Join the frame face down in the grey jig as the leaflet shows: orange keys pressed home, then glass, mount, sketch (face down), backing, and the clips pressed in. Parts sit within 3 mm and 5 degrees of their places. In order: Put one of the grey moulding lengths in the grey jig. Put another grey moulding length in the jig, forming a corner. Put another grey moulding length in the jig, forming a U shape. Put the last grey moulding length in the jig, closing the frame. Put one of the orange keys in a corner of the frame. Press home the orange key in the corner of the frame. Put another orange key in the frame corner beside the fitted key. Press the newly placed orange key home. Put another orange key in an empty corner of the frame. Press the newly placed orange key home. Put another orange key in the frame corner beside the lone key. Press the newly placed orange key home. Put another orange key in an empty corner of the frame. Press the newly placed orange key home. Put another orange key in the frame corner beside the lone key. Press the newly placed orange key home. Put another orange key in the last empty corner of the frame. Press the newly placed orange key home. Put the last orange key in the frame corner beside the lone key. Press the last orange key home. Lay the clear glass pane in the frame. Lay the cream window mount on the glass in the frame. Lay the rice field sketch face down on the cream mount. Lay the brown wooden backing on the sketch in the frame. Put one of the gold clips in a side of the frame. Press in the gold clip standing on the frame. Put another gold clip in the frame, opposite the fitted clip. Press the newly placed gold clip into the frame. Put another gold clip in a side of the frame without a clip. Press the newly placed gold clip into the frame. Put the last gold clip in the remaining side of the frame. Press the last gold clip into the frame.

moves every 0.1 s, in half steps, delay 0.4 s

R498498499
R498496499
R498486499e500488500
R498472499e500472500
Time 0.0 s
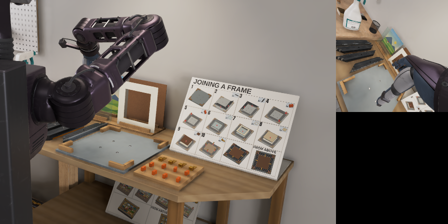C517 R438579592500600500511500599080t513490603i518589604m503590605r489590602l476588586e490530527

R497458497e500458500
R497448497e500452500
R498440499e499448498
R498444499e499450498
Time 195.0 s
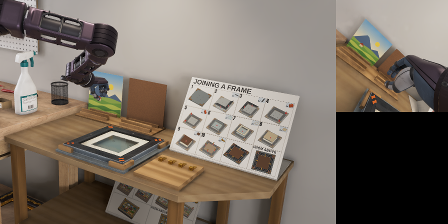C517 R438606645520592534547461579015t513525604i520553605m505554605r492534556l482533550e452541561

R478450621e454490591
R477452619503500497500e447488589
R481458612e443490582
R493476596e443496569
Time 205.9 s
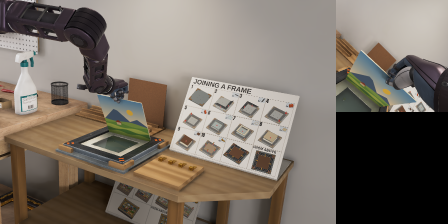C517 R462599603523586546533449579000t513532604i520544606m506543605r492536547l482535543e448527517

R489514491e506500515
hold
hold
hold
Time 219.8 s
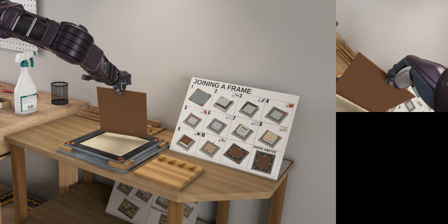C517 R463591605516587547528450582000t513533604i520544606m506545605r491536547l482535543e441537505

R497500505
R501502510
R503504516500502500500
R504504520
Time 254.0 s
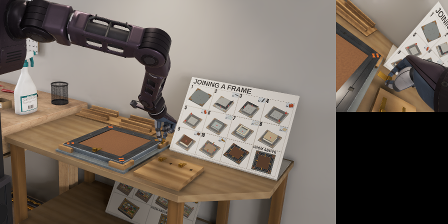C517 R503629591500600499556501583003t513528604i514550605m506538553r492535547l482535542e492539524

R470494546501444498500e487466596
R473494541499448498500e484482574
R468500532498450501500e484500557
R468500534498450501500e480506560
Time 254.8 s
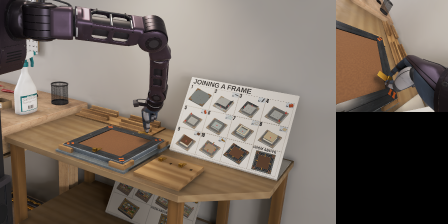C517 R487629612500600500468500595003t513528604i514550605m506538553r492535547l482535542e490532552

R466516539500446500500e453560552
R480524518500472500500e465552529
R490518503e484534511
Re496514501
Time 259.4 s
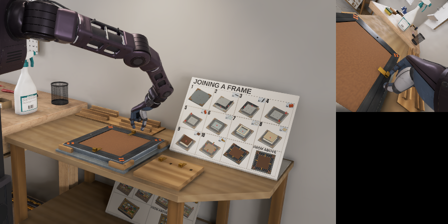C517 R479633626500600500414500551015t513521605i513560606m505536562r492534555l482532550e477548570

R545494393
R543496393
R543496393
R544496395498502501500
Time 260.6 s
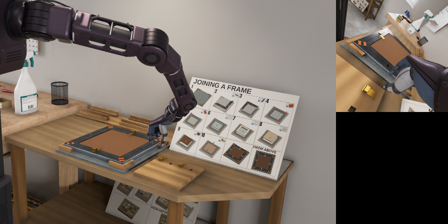C517 R500631580500600500414500551015t513520605i513558605m505536562r492534555l482532550e492540536

R498500501
hold
hold
hold
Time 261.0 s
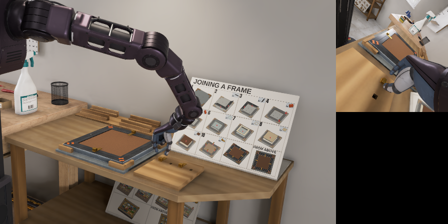C517 R503635573500600500414500551015t513520605i513558605m505536562r492534555l482532550e492542534

hold
hold
R496500501
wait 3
R498510499t500506500i500496500
R497520497
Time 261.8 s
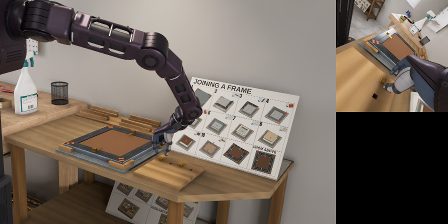C517 R503635573500600500414500551015t513520605i513558605m505536562r492534555l482532550e491543534

R498524499t500506500i500496500
R496520501t500505500i500496500
R496512501t500505500i500496500
Rt499505500i500496500
Rt499500499i500495500
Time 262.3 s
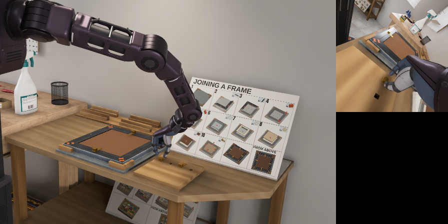C517 R503638573500600500414500551009t513524605i513555605m505536562r492534555l482532550e491544535

Rt500504499i500498500
Rt501509497i501494498m500500499r500500499l501501499
Rt502514496i502490496m501500497r500500497l501501498
Rt502514496i502489496
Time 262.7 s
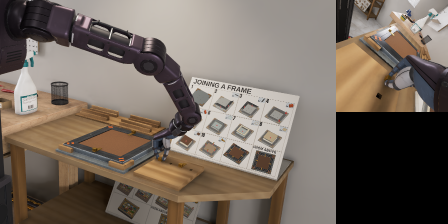C517 R503640573500600500414500551004t513528605i513552606m505536562r492534555l482532550e490547537

Ri502489496m500500497l500500498
Rm500500497r500500498l500500498
Rr500500498
Rm500500497r500500498l500500498
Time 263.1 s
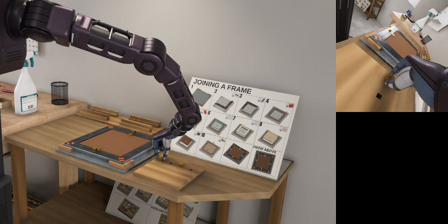C517 R503640573500600500414500551002t513529605i513551605m505536560r492534553l482533548e490547537

R498480499
R498450499m500500497r500500498l500501498
R484436509500510500500
R457448525500526500500
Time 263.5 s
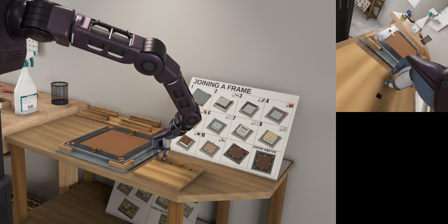C517 R503640573500600500414500551002t513529605i514551605m506537557r492534551l482533546e490547537

R430470544500544500500m500501499r500501498l500501499
R409486560500556500500
R399494567500564500500
R393498569502568499500
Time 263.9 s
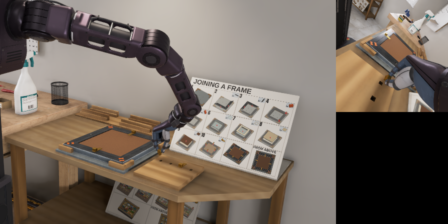C517 R501632574500600500416500555002t513529605i514551605m506537554r492534549l482534544e492540532

R398496566502562501500r499501499
R416494556504552501500e499484561
R434494545502544499500e497496547
R441502534498540499500e494516537
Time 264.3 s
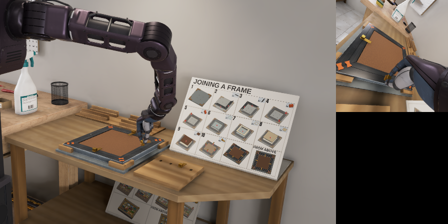C517 R484629585501600499443501582002t513529605i514551605m506537553r492535547l482535543e493535526

R428500544500548500500e490536543
R409500558500558500500e482554560
R395500569500566500500e469570580
R393500569500568500500
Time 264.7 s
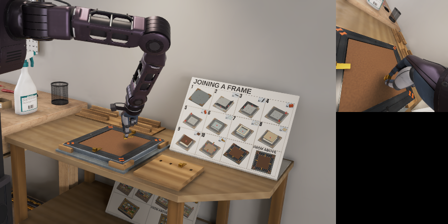C517 R469629596500600500475500597002t513529605i514551605m506538553r491536547l482535543e493532536

R397500566502566499500
R406504561501562498500e428554615
R431512543501544498500e436540588
R463522523501524498500e458528548
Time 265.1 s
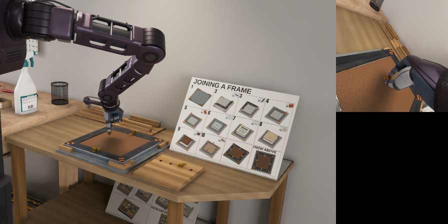C517 R451629607500600499514501599002t513529605i514551605m506538553r491536547l482535543e490541548

R488520508
hold
hold
hold
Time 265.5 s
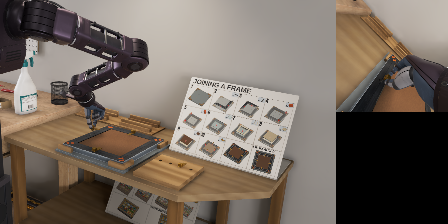C517 R435631618500600500548500588002t513529605i514551605m506538553r491536547l482535543e477552568

hold
R498500499
R499504496
R499510496
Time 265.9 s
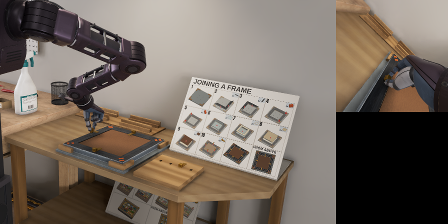C517 R435633618500600500550500587002t513529605i514551605m506538553r491536547l482535543e475554570

R498512499
R498512499
R498510499
R498498501
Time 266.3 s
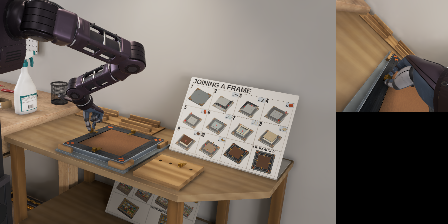C517 R435634618500600500550500587002t513529605i514551605m506538553r491536547l482535543e474555570

R496498501
hold
R498500499
hold
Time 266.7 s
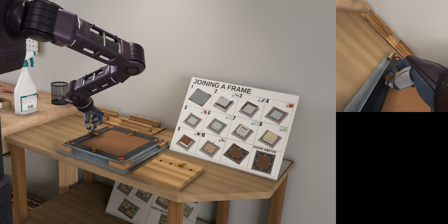C517 R435635618500600501550499587002t512530605i514551605m506538553r491536547l482535543e474556570

hold
R498494499
R498490499t503513496
R498490499
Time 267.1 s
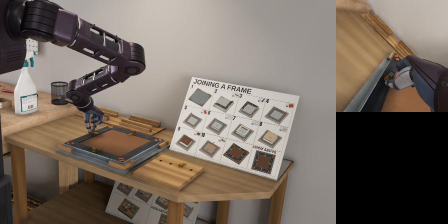C517 R435635618500600500550500587002t513529605i514551605m506538553r491536547l482535543e474556570

hold
hold
hold
R498502501
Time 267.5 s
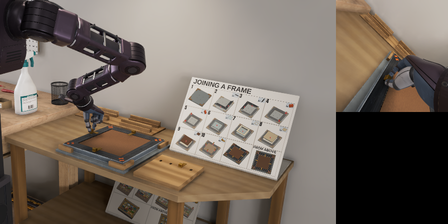C517 R434634618500600500550500587002t514529605i514551605m506538553r491536547l482535543e474555570

R499504498
R499508498
R499510498
R498510499
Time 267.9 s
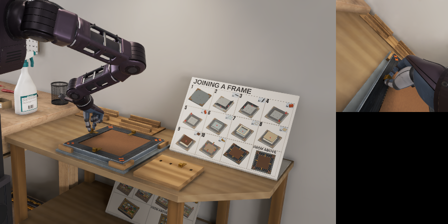C517 R435633618500600500550500587002t514529605i514551605m506538553r491536547l482535543e475555570

R498510499
R496508499
hold
Rt500512496i501488496
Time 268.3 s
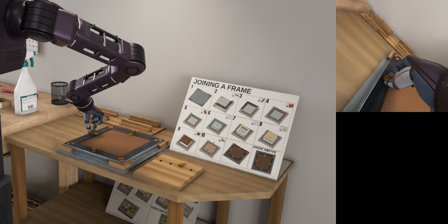C517 R435635618500600500550500587002t514529605i514551605m506538553r491536547l482535543e474556570

R498500501
hold
Rt501509497i501491497
Rt500503499i500497499
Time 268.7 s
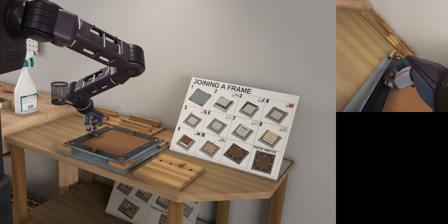C517 R435636617500600500550500587002t514529605i514551605m506538553r491536547l482535543e474557570

R498498501t500499500i500501500
R498496499t501497500i500503500
R498492499t501495500i500505500
R493482492t500491500i500508500m500500502r500500503l501498502
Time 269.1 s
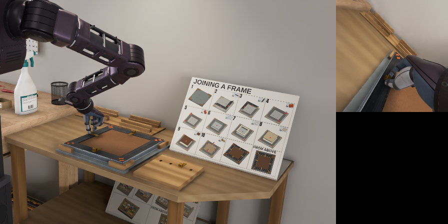C517 R435636618500600500550500587002t513529605i513551605m506538553r491536547l482535543e474557570

R489474484t499493500i500505500m500499506r500499503l500499502
R486480479t499496500i500502500m500498506r500498506l500499505
R486496479m500499506r500500503l500499504
R490512486r500500503l500500503e496506501
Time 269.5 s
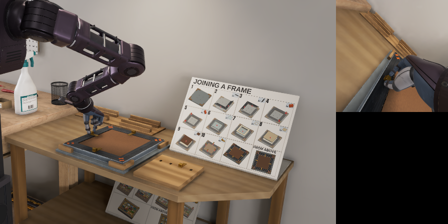C517 R435636617500600500550500587009t514525605i513555605m506538553r491536547l482535543e474557570

R494520493m500501503e493508504
R498524499t500501500r500500502l501500501
R499526496498500501500
hold
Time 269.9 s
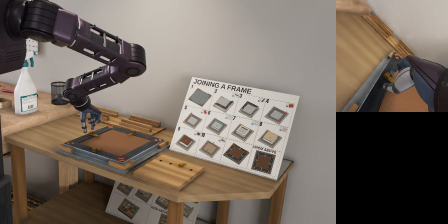C517 R432633614500600500550500587015t513519605i513559605m506536560r491534552l482533548e475556569

R496520495i500501501r500499501l500500501
R497504497
R497488497
R499486498i500500501
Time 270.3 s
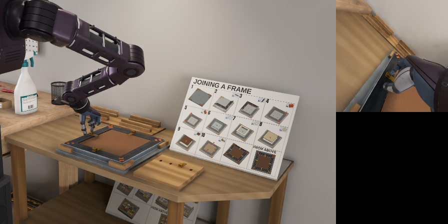C517 R432635614501600502550498587014t513520605i513558604m506537562r491535554l482533549e474557569

hold
hold
hold
hold
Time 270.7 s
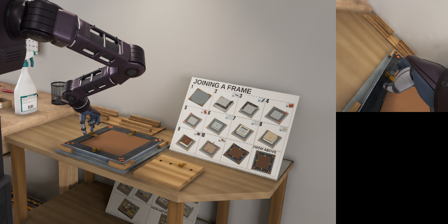C517 R432634614500600501550499587015t513520605i513559605m506537562r491534555l482533550e474557569

R539498476500522500500e518494476
R579496451500544500500e535488450
R606496435500556500500e544478439
R608498435500556500500e539468449
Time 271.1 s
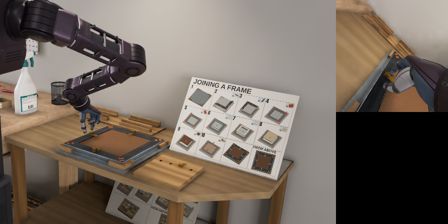C517 R432633613500600500550500587015t513520605i513559606m506537562r491534555l482533550e475556569

R606498435499556498500e536462454
R607496437499556498500e534464446
R607498437499556498500e531472437
R607498437500558500500e526476434
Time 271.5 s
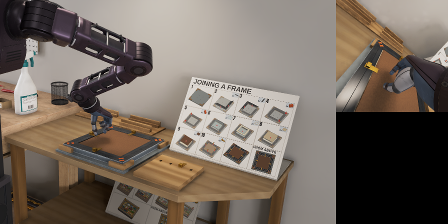C517 R448632604500600500572500570015t513520605i513559606m506537562r491534555l482533550e480554561

R607498437499558498500
R607496437499556498500
R606498435498556499500
R607496437500556500500
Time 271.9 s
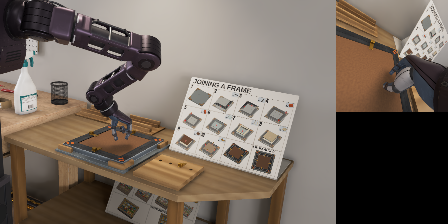C517 R469632592500600500593500538015t513520605i513559606m506537562r491534555l482533550e487547550

R605496438500556500500
R607496437499556498500
R607498437499556498500e505480474
R601500441500552500500
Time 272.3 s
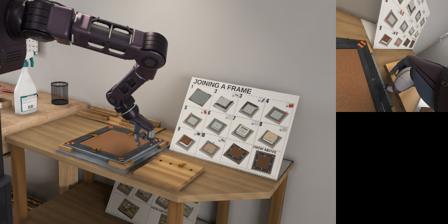C517 R491632579500600500600500499015t513520605i513559606m506537562r491534555l482533550e491543538

R575512457500540500500
R543524475499524498500
R516520489499510498500
hold
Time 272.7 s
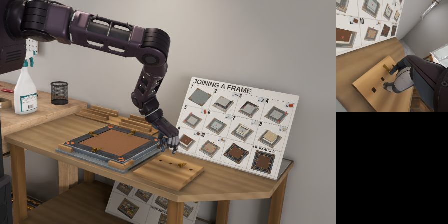C517 R512632567500600500593500462015t513520605i513559606m506537562r491534555l482533550e492539530

hold
hold
R498512501t499506500i500493500
R497524503
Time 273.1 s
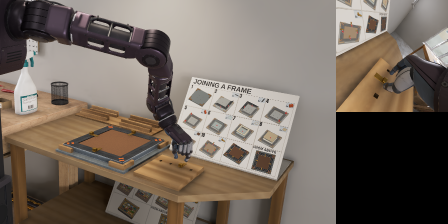C517 R520635562500600500586500448015t513520605i513559606m506537562r491534555l482533550e492540530

R497526503t500506499i501492499
R496520501t500506499i501493499
R498512501t500505500i500498500
Rt500499500i500499500
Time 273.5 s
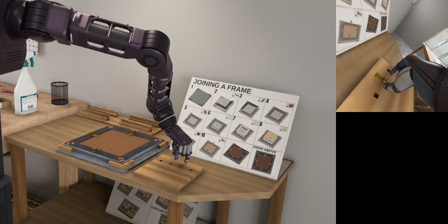C517 R520637562500600500586500449011t513523605i512556606m506537562r491534555l482533550e492541531

Rt501503499i501493498m500500499l501500499
Rt501508497i502489496m500500497r500500498l501500498
Rt501511496i502487495
Rm500500497r500500497l501500498
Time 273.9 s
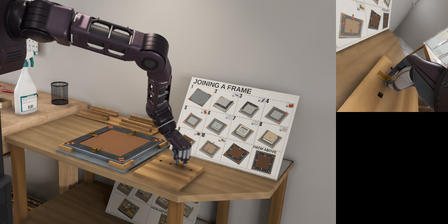C517 R520640562500600500586500449004t512528605i513552606m506537562r491534555l482533550e491543533

Rt501511496i502488496m500500497l500500498
Rr500500498
Rt501511497m500500497r500500498l500500498
Rr500500498
hold
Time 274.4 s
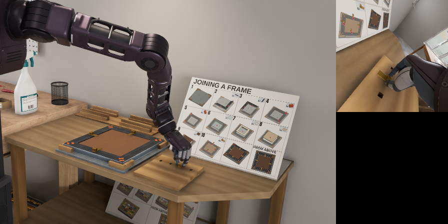C517 R520640562500600500586500449002t513528604i513550605m506537559r491534553l483533548e491543533

R498480501m500500498r500501498l500501498
R498450501
R487436506500488500500
R472446517500468500500m500501498r500501498l500501499
R457468530500446500500
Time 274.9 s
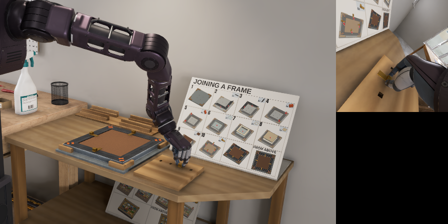C517 R520640562500600500586500449002t513529604i513550605m506537556r492533550l482533545e491543533

R445486539500430500500
R438496543500422500500
R435500547500418500500
R435500547500418500500
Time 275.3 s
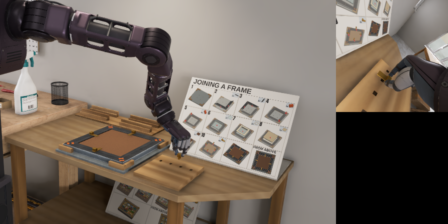C517 R518631564500600500590500457003t513528604i513550605m506537554r492534548l482534544e493538527

R434500545500418500500e501494496
R434500545501418502500e500496500
R435500547501418502500e500496500
R436502546501420502500
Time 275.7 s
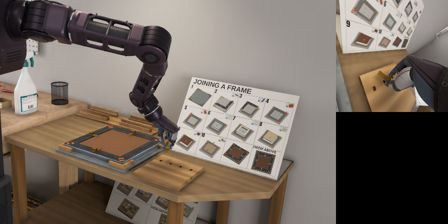C517 R507629572500600500600500506003t513528604i513550605m506538553r492535547l482535543e493537524

R440504543501424502500
R451512533500440500500
R470520519500464500500
R488522508
